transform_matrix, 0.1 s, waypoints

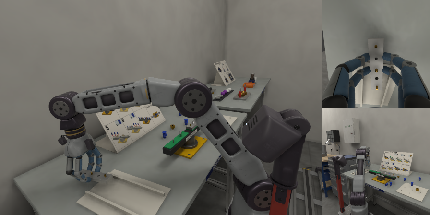R 777 371 46, -5 -1 -100, 29 -96 0, 25, tips 18 -20 146, 18 21 146, -18 21 146, -18 -21 145. Base. Camera 254 590 424, 59 -75 -30, -80 -60 -8
matrix: 0.956 0.288 -0.047 0.777 0.288 -0.958 -0.015 0.371 -0.049 0.001 -0.999 0.046; gripper: 0.025; thumb: 0.018 -0.020 0.146; index: 0.018 0.021 0.146; middle: -0.018 0.021 0.146; ring: -0.018 -0.021 0.145
base: 0.000 0.000 0.000

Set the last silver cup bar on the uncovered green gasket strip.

matrix: 0.786 0.617 -0.040 0.732 0.617 -0.787 -0.012 0.295 -0.038 -0.015 -0.999 0.102; gripper: 0.011; thumb: 0.018 0.006 0.134; index: 0.018 -0.016 0.126; middle: -0.018 -0.014 0.127; ring: -0.018 0.014 0.128
